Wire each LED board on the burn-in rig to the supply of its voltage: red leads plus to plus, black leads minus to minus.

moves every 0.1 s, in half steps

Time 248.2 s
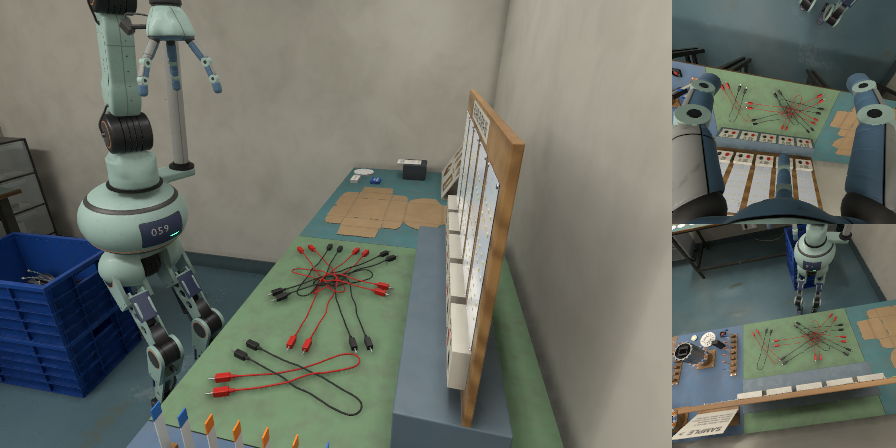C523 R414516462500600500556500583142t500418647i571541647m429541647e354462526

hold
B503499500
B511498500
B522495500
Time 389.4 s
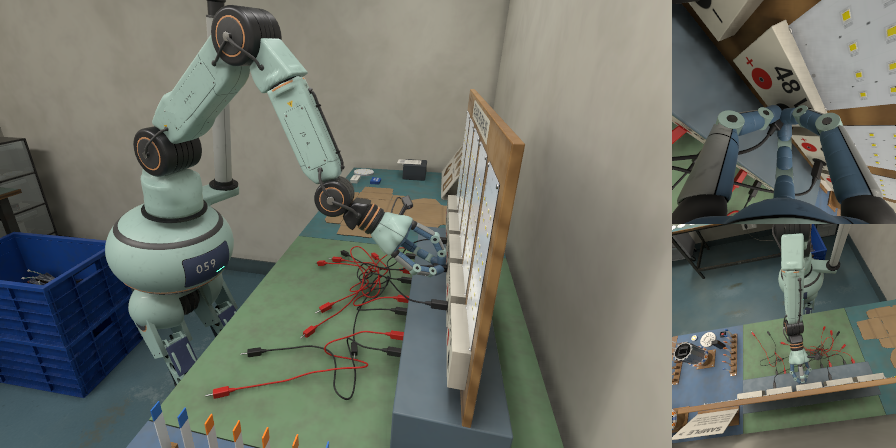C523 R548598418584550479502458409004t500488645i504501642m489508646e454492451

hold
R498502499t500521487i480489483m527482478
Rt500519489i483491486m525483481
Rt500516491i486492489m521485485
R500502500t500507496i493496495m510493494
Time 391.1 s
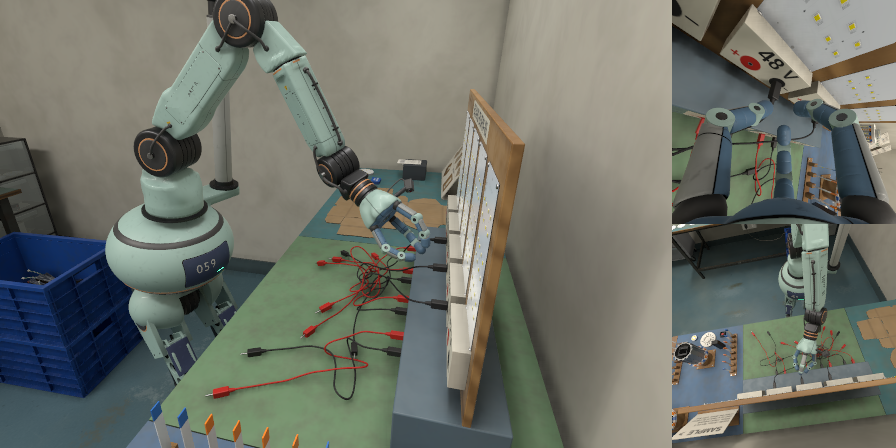C523 R538591421565553445463459416028t500477646i518510646m481511646e451483466

R457502522501536503500t500509497i489494495m511494495
R459508523501538503500t500498501i502501501m498501501
R462512522503538503500t500507497i491495496m509495496
R464518523503536503500t500498501i503502502m497502502
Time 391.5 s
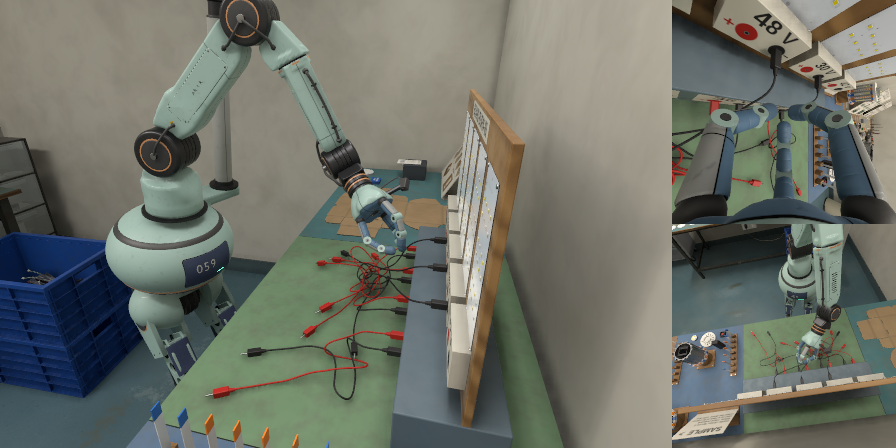C523 R527592426544556430440460430014t500483645i512507644m487507644e453483472

R466520522503536503500t500504498i495497498m505497498
R468522522503538503500t500496503i507504504m494504504
R467524524502538501500m495503503
R470528523502536501500
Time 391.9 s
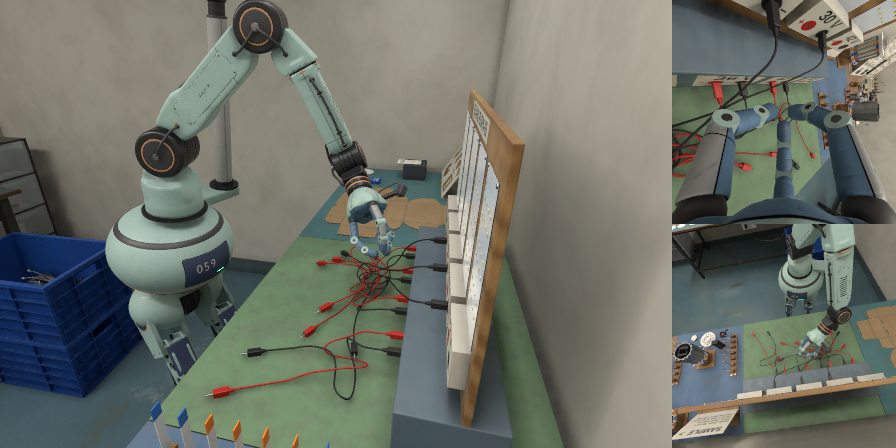C523 R519597431523558422424460448017t500482646i514508646m486508646e457487477

R471528521504536501500
R473530522504536501500i501500500
R474532522504536501500
R477534521504536501500
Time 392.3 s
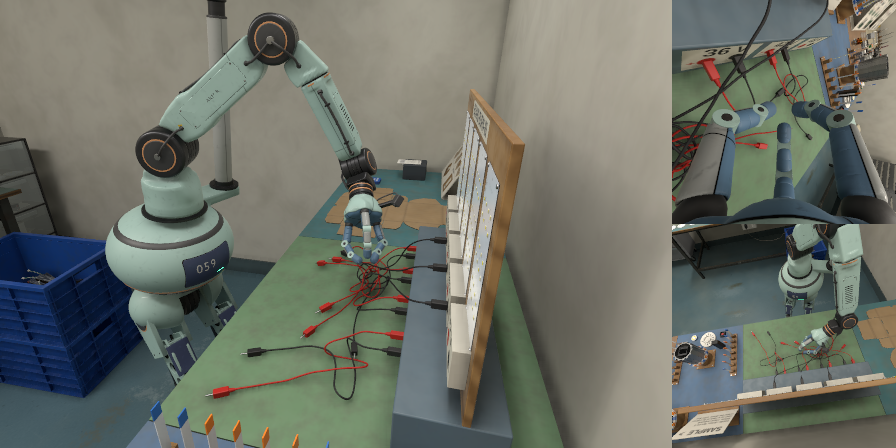C523 R512604436501561420413461469022t500481647i516509647m484509647e463493480

R477534521504536501500
R478534519504536500500
R480536520504536500500
R481538521504536501500
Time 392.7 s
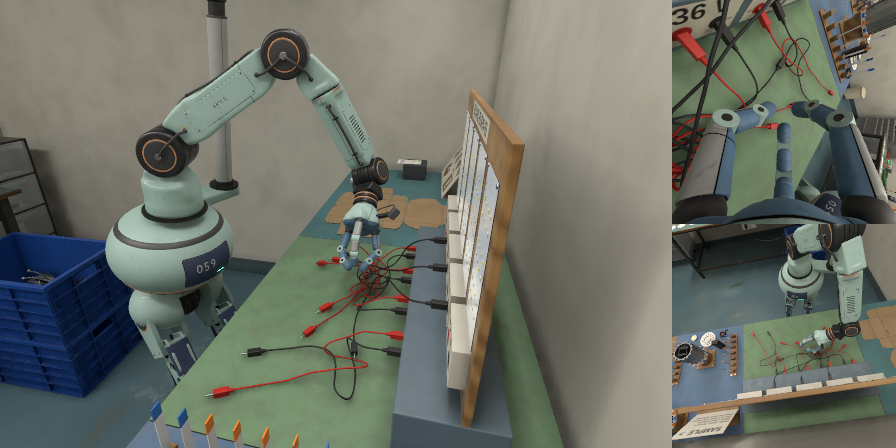C523 R506612441479563425408461493022t500481647i516509647m484509647e469501482

R484538520502536501500
R487536517503536499500
R492534516505536498500
R497530514505534498500
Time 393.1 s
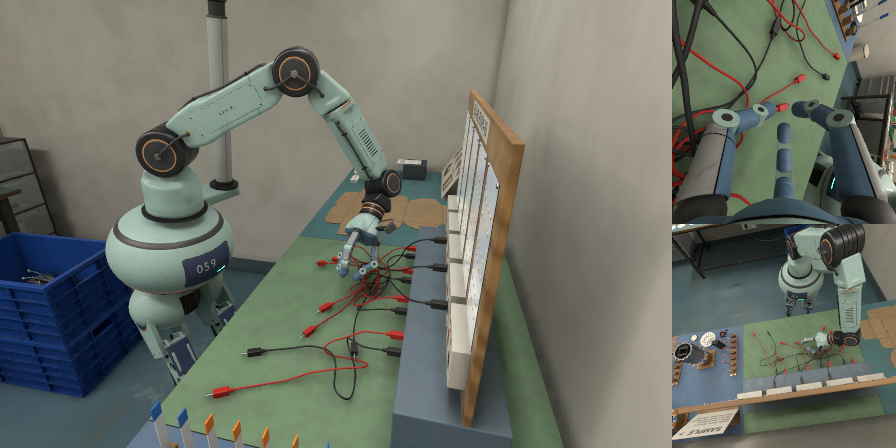C523 R502620445460565435409462517022t500481647i516509647m484509647e474510481

R501528509503536499500
R503522503503536499500
R503516499503534499500
R503508499503524499500
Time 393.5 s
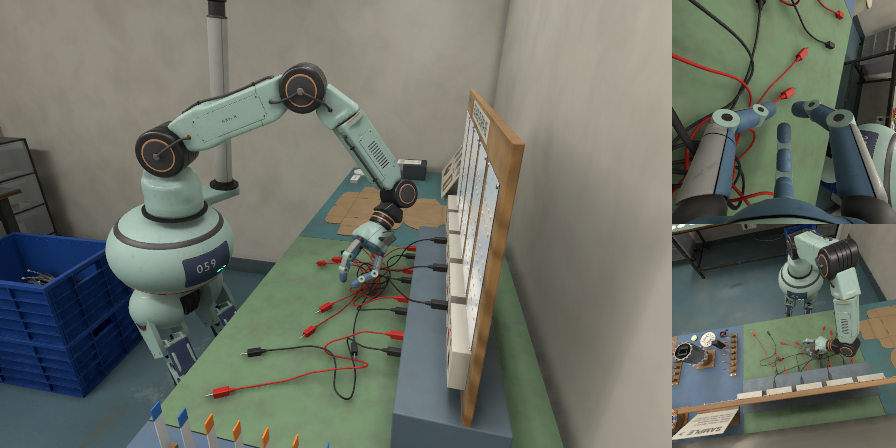C523 R502625447445566449417462540022t500481647i516509647m484509647e478518477

hold
R500500500500502500500
hold
R498502499
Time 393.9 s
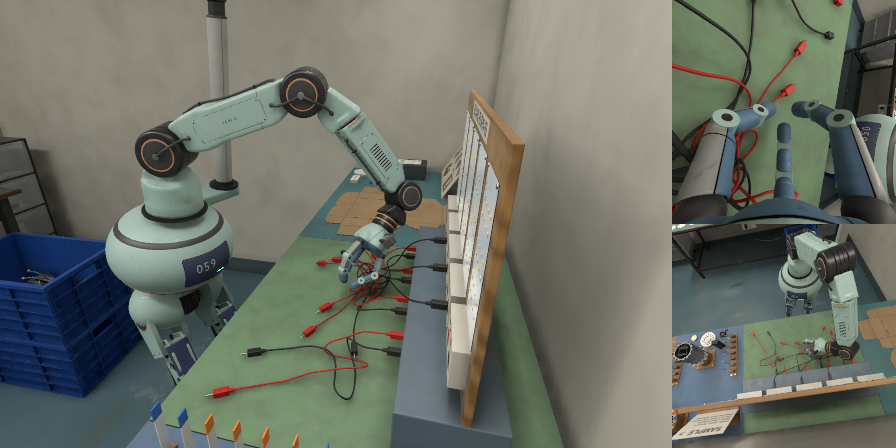C523 R502625447443567452418462544022t500481647i516509647m484509647e478519476

R480512484501500498500
R456526464501500496500
R453532461
R467532473
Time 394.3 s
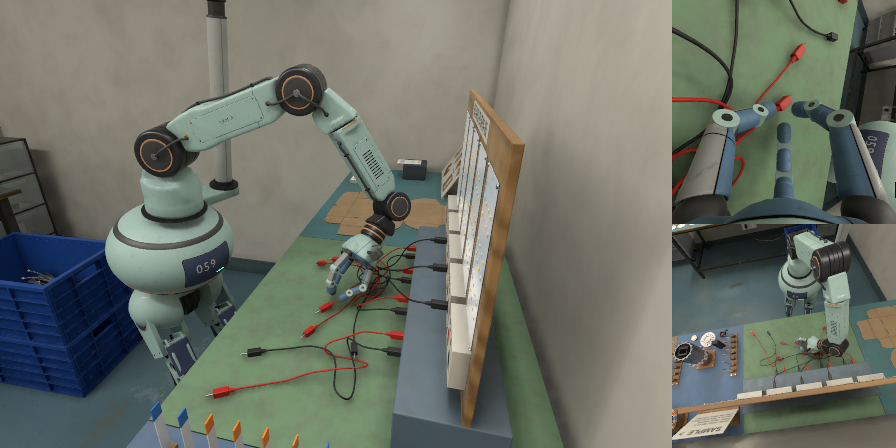C523 R495630441444568452418463543022t500481647i516509647m484509647e477518472

R482528485
R487522489
R489514489
R490508492t500503500i498499500m502499500
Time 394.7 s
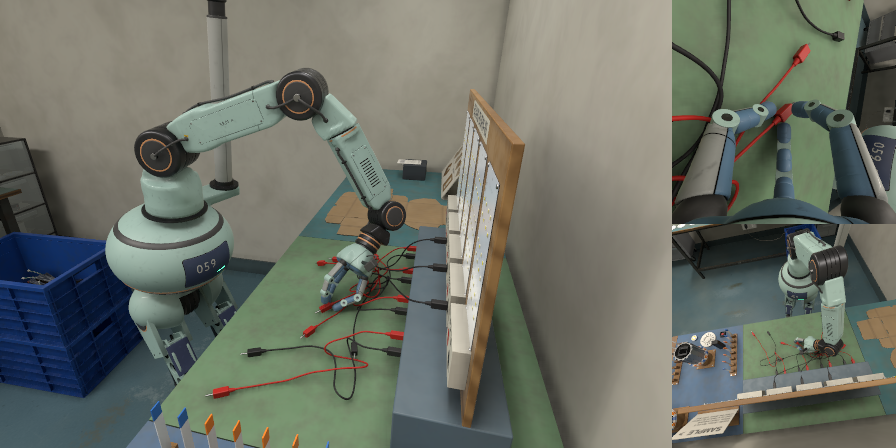C523 R492635438444568452418463543022t500481647i516509647m484509647e478520470

R493506495t500506500i496498500m504497500
R498506499i496498500m505497500
R500504500t500506500i495498500m505497500
R500504500t500500499i495497500m500500499
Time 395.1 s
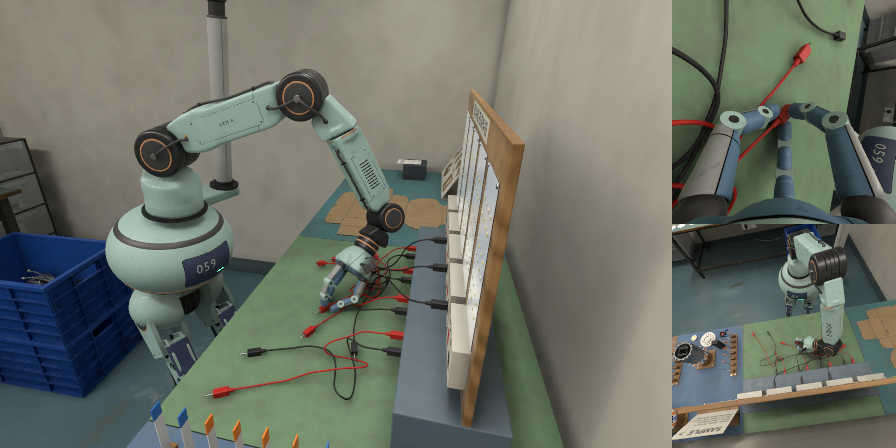C523 R491636437444568452418463543014t500486647i513507647m487509648e478520470

R500504500t500503499i498499499m503497498
R500504500t500506497i494496496m509493495
Rt500510495i490494493m514490492
Rt500511495i490494493m515489491
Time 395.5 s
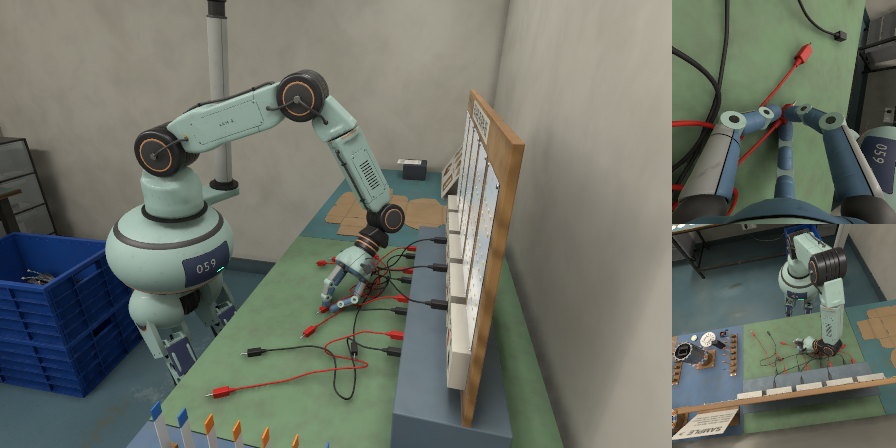C523 R491636437444568452418463543008t500488646i508504644m489509647e478521470

R499498502i491495495
R503490503
R505480504t500510495m513488492
R507472505i493497496
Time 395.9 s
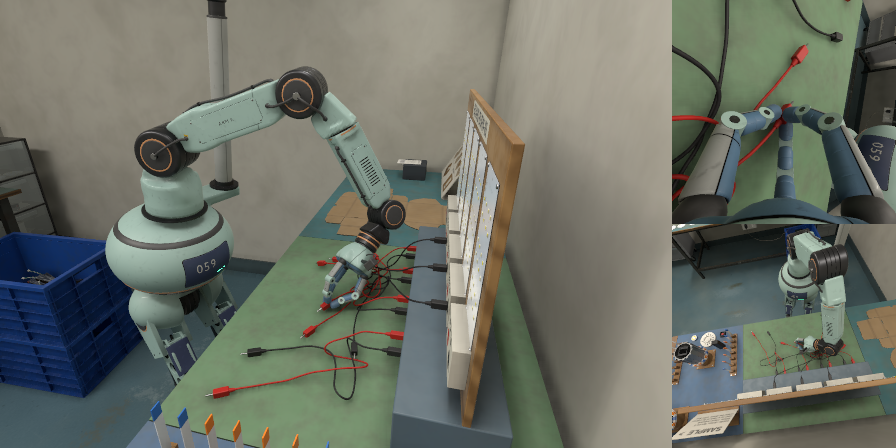C523 R492633438444568452418463543007t500488646i506503644m489509647e477519470

R505478504
Ri494498496m513487491
hold
R500500500
Ri494498497m512487491
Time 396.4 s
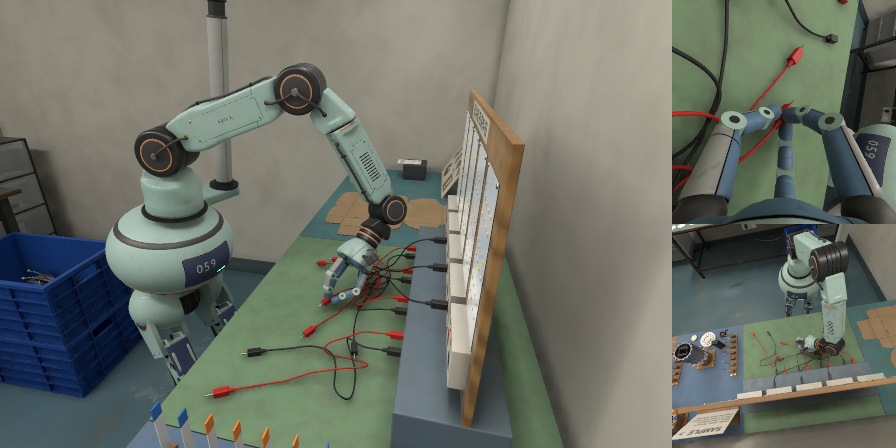C523 R492631438444568452418463543006t500488646i506504643m489509647e477517471

R493492497499504504500
R479484492495508507500
R456484486492512510500
R436494478491512512500m512486491
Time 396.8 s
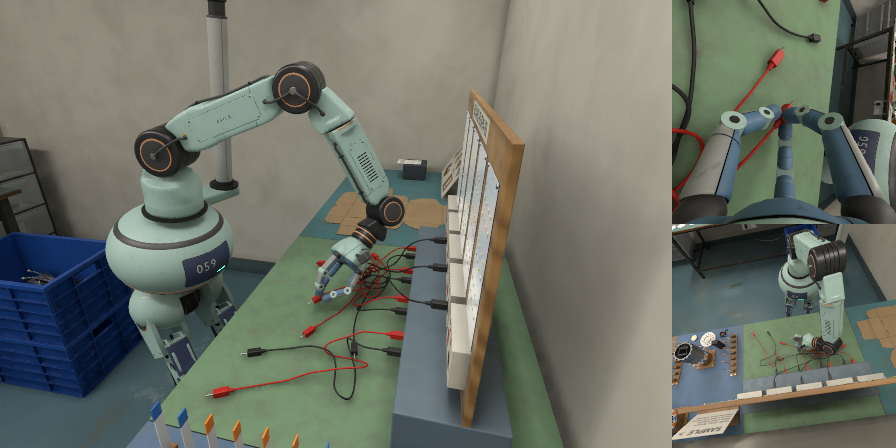C523 R485628436438563453423461550006t500488646i506504643m489509647e476516469

R428506475493512512500
R430516476493512512500i495499498m512485491
R447522482491512512500
R467524490491512512500
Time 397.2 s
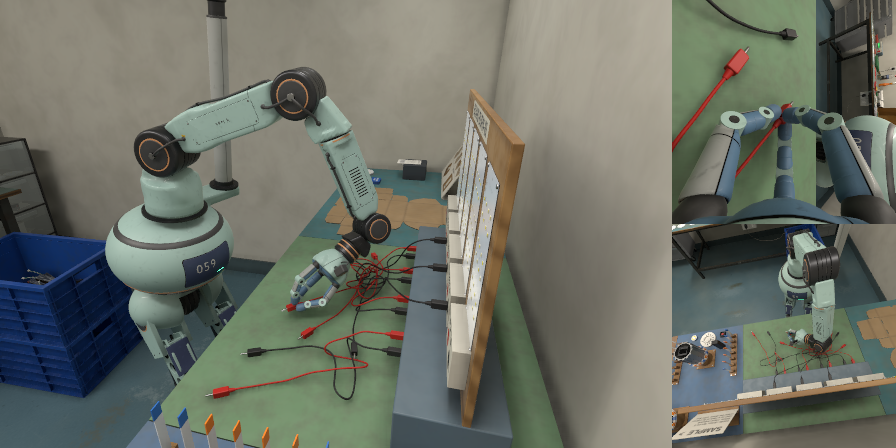C523 R473631432430555455430458558006t500488647i506503643m488508647e476519464

R485524494495508509500
R494522498
R498516499t500511494i496500498m512485490
R500510500t500510495i497500499m512489492
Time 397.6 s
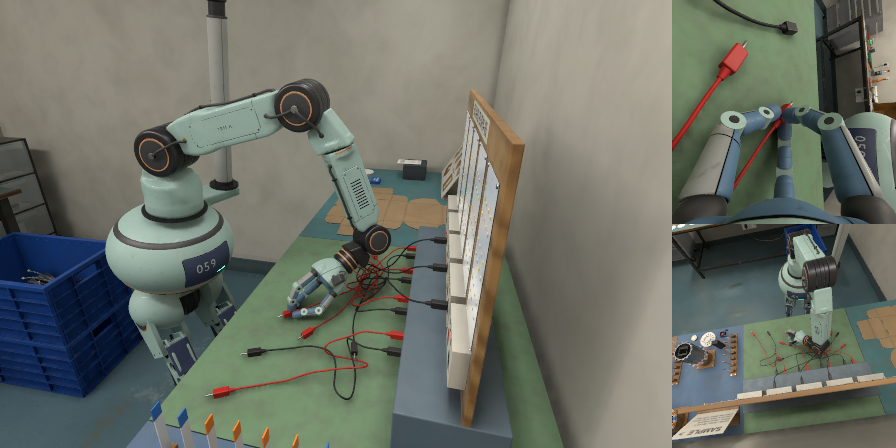C523 R471635431426551457434457561006t500488647i506504643m488508647e478525463

R500508500t500505498i499500500m505494497
Rt500499500i501500500m499500500
Rt500497500i502501500m497501500
Rt500495500i504502500m496501500
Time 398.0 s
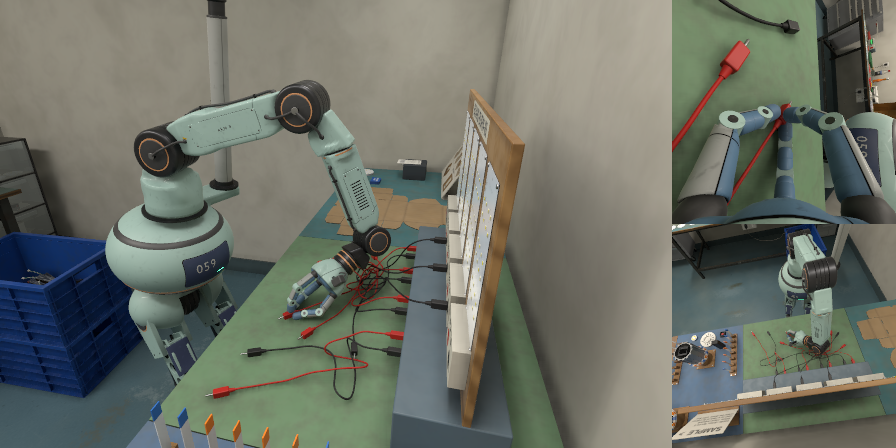C523 R471636431426551457434457561009t500487646i506504644m487510647e478526463

Rt500493500i507504501m495501499
Ri507504502
Rt500493501i506503502m495500500
Rt500493502i504502502
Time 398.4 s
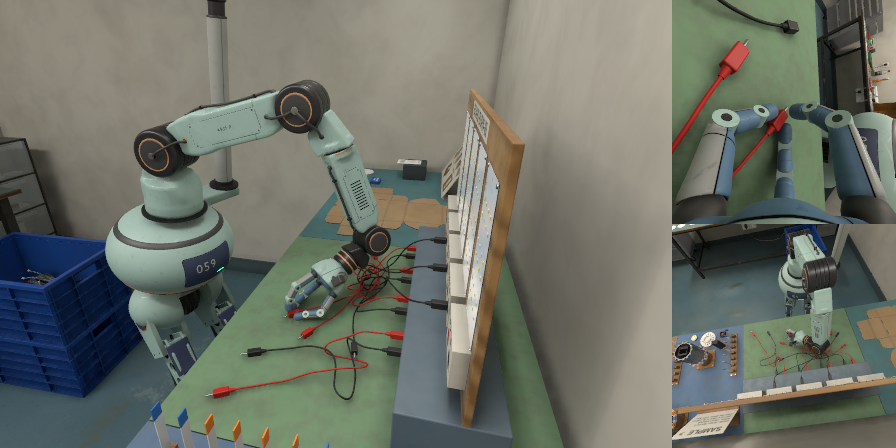C523 R471636431426551457434457561018t500483645i514508645m485510646e478526463

R500500500m496499501
R503496499i502501501
R506488502t500499500i498499499m501498499
R511478504t500505498i494496497m507496497
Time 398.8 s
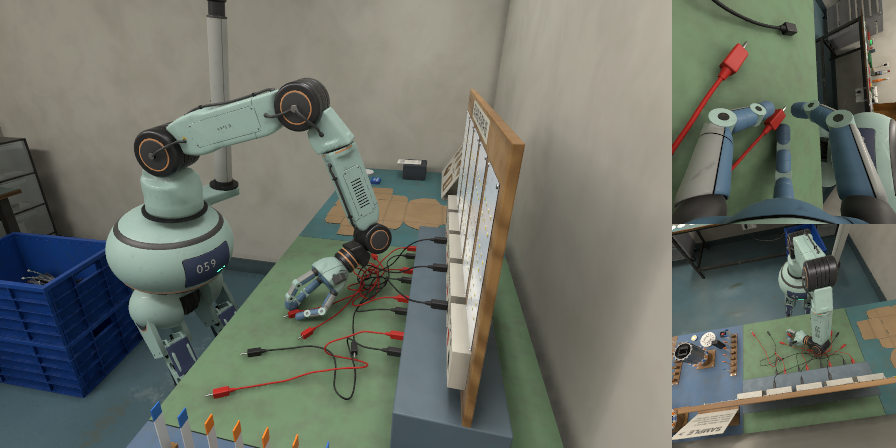C523 R471634431426551457434457561022t500480646i515509646m483509646e478525463

R511480506t500510497i489494495m512494495
Rt500499501i503502501m499501501
Rt500496502
Rt500495502
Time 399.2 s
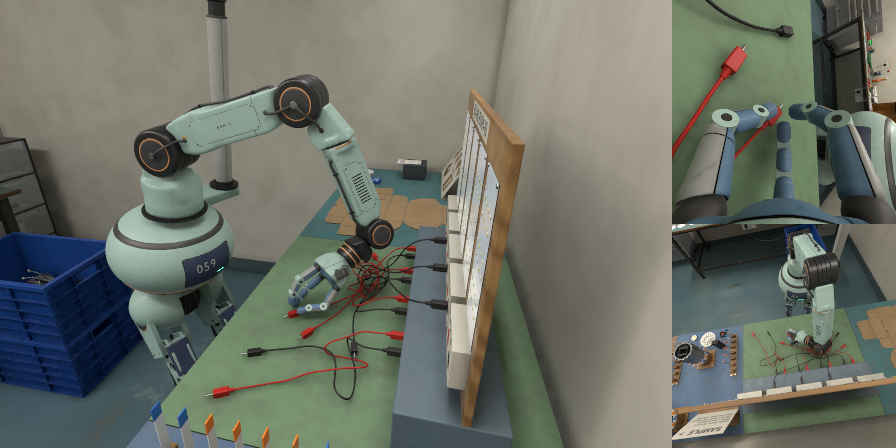C523 R473632432426552457434457561019t500482646i514508645m485508645e478523464

hold
R502498501500490500500m499501501
R503496503501474498500
R504494506503464497500
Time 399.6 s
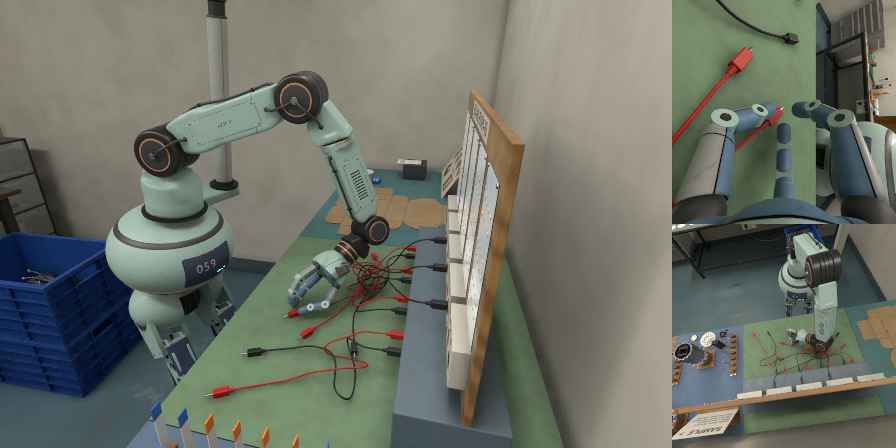C523 R473632432432552448426457552022t500481646i516510646m483510647e478521466

R504492506503462497500
R507492505501462496500
R511492504501462496500
R513492505503462499500
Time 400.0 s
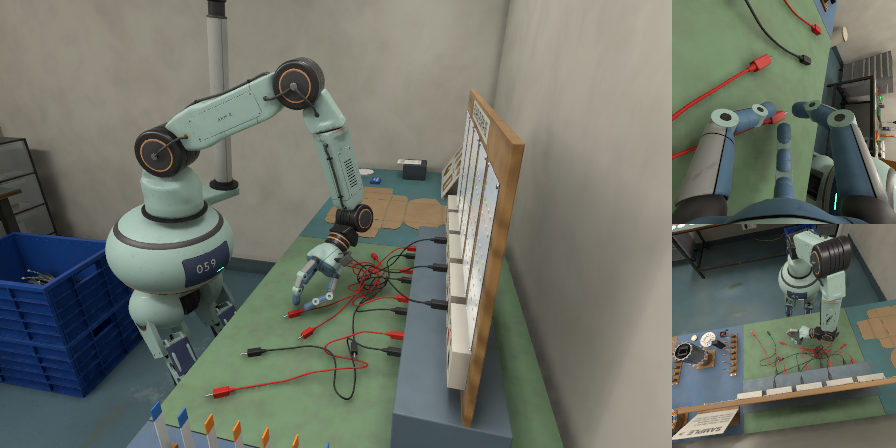C523 R476630433451555432414458528022t500481646i516510646m483510647e476515472

R514490503503464499500
R516490504503464499500
R518490504503462497500
R518490503503462497500
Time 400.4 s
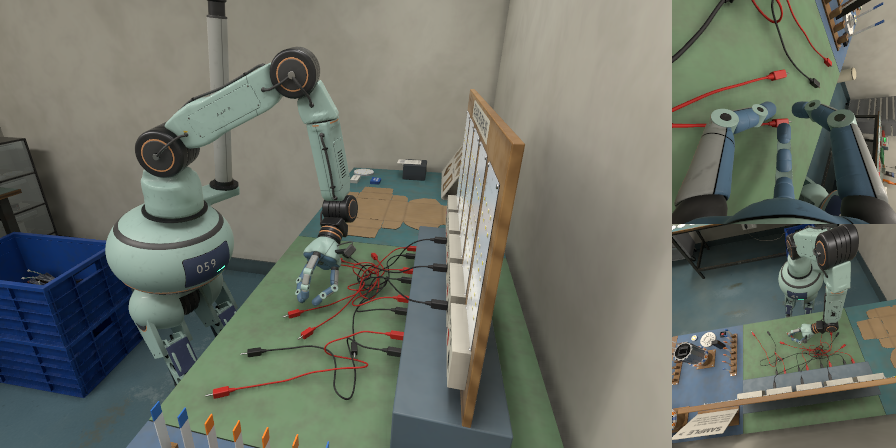C523 R480628433473557422409459502022t500481646i516510646m483510647e474509477

R520490503503462499500
R520490503503462499500
R520490503503462499500
R520490503503462499500
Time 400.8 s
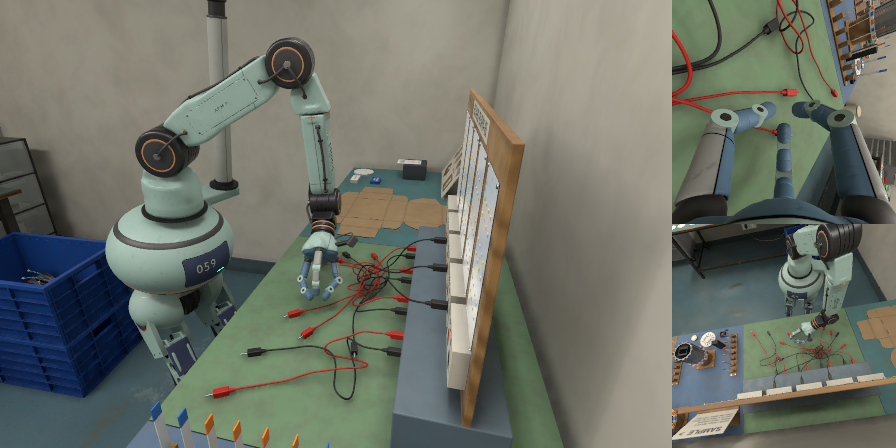C523 R485626434496559419412460475022t500481646i516510646m483510647e471504478

R520492503503464499500
R521492501503462499500
R521490501503462499500
R520490503504464501500
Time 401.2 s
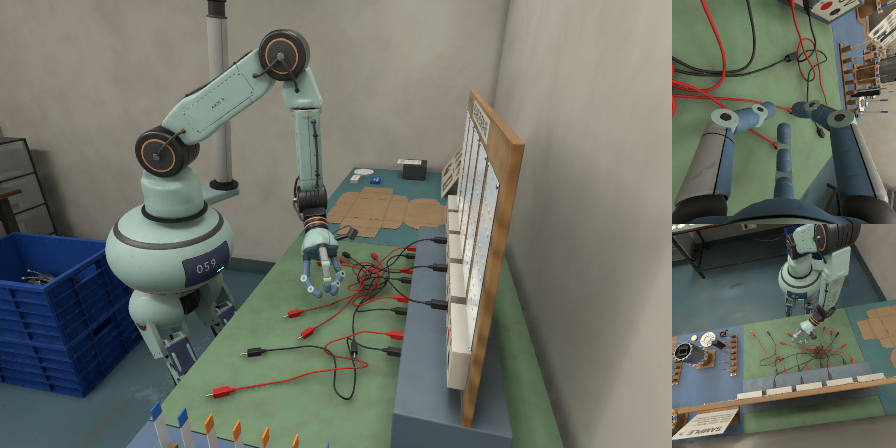C523 R491624434519560423423461450022t500481646i516510646m483510647e468500477

R520490503504462501500
R521490501503462499500
R521490501503462499500
R520490503502462501500
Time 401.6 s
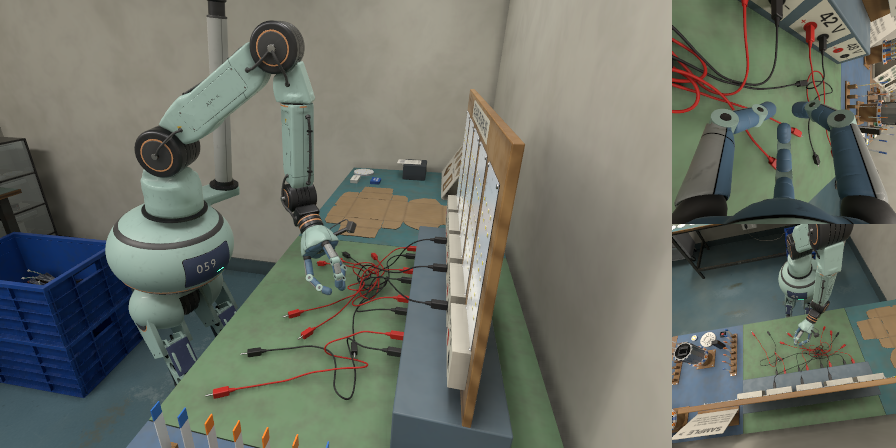C523 R496622435540562432440462430022t500481646i516510646m483510647e465496473

R520490503502462501500
R520488503504462501500
R518488504504462501500
R517490506502462501500
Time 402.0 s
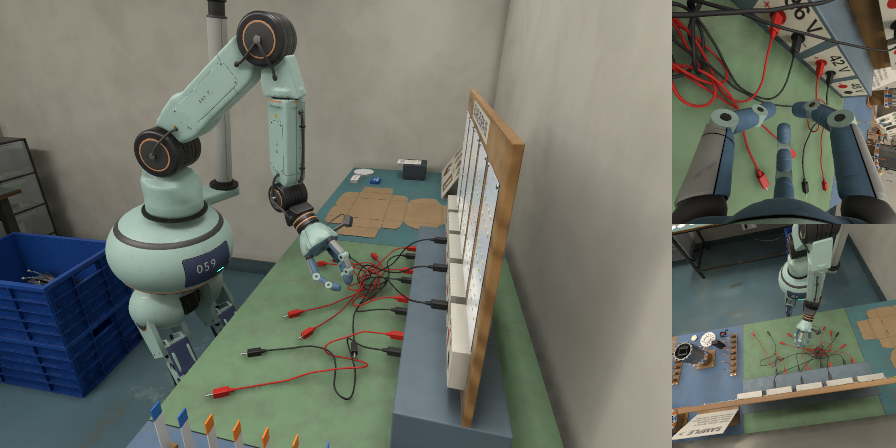C523 R501619437556564447463462415022t500481646i516510646m483510647e461493467

R514490508501462503500
R512490509501462503500
R509492510504462501500
R507492511504462501500
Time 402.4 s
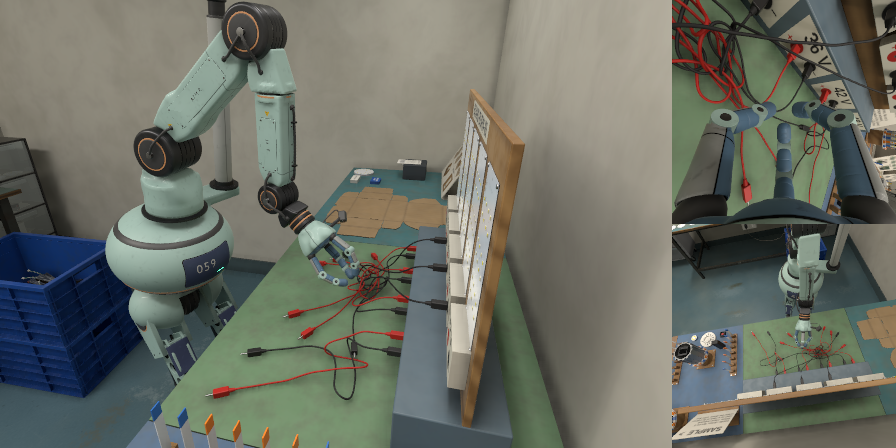C523 R503618440567565466489463408022t500481646i516510646m483510647e456490461

R505492510501462503500
R502492511501460503500
R501494515501460503500
R498496516501462503500
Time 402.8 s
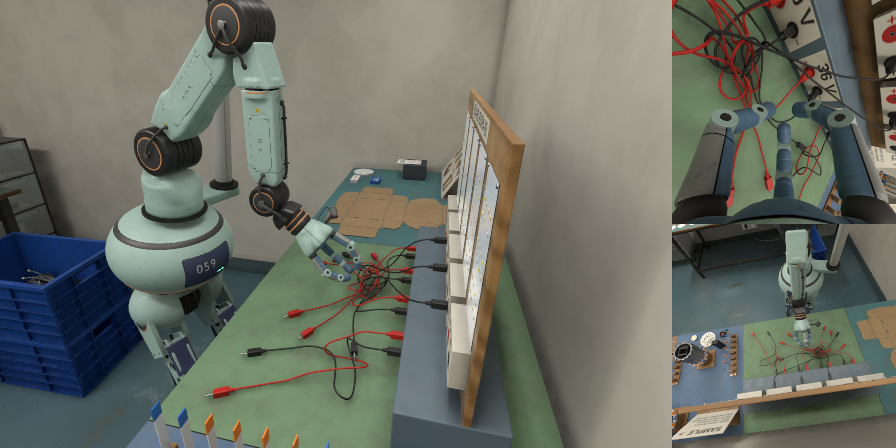C523 R504616443573567484514463408022t500481646i516510646m483510647e451487454

R496496518501462503500
R495496519501462503500
R492498521501462503500
R492498521499462502500
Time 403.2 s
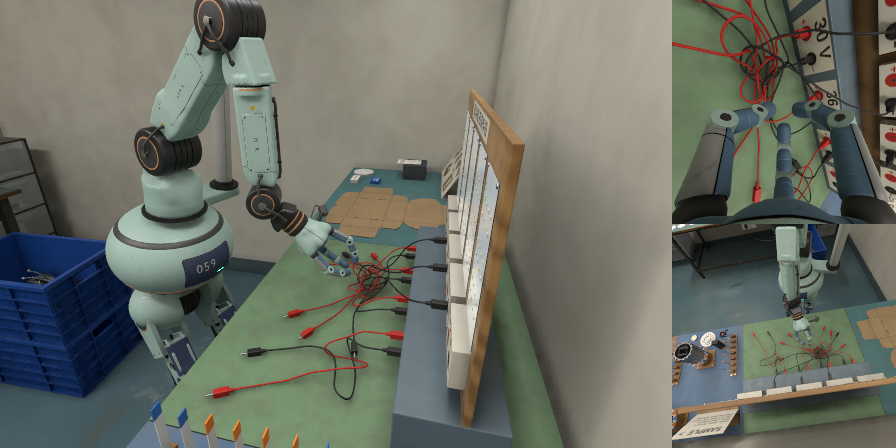C523 R502615449573568508543464417022t500481646i516510646m483510647e447486450

R492500521499462502500
R492500521500462504500
R490500522500462504500
R492502522499462502500
